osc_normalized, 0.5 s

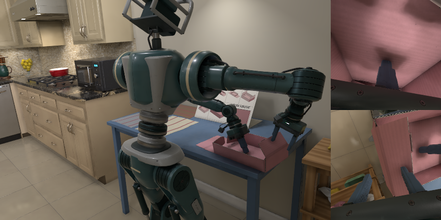R 363 -375 907, 2 29 -96, 7 95 29, 64. L 374 -204 818, -4 -48 -88, 100 -8 0, 0. Base. Camera -672 -778 1374, 65 70 -28, 72 -69 -7

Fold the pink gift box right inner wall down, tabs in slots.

[0.010, 0.125, -0.147, -0.001, -0.002, 0.004, 0.16, 0.000, 0.000, 0.000, 0.000, 0.000, 0.000, 1.00, 0.000, 0.000, 0.000]
